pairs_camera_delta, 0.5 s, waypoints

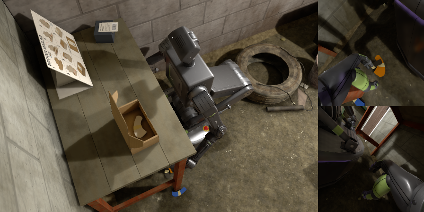R -112 -105 2071, -1 78 63, -8 63 -77, 70, tips 15 4 124, 24 89 125, 6 89 126, -10 40 66, -21 39 59. L 127 441 1908, 14 41 90, 99 -1 -15, 47, tips 15 -17 124, 24 -79 125, 6 -78 125, -10 -40 65, -21 -39 59. Base. Camera 1995, -2 -49 -87

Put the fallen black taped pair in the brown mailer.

R: position x=+0 y=+0 z=+0 grip=-1 thumb thumb_x=+0 thumb_y=+0 thumb_z=+0 middle middle_x=+0 middle_y=+0 middle_z=+0 ring ring_x=+0 ring_y=+0 ring_z=+0 little little_x=+0 little_y=+0 little_z=-1 | L: position x=-63 y=+63 z=+43 rotation rx=-5.7 ry=-13.7 rz=-13.1 grip=-1 thumb thumb_x=+0 thumb_y=+1 thumb_z=+0 index index_x=+0 index_y=+1 index_z=+0 middle middle_x=+0 middle_y=+1 middle_z=+0 ring ring_x=+0 ring_y=+0 ring_z=+1 little little_x=+0 little_y=+0 little_z=+1 | base forward=+0 left=+0 turn_left=+0.0
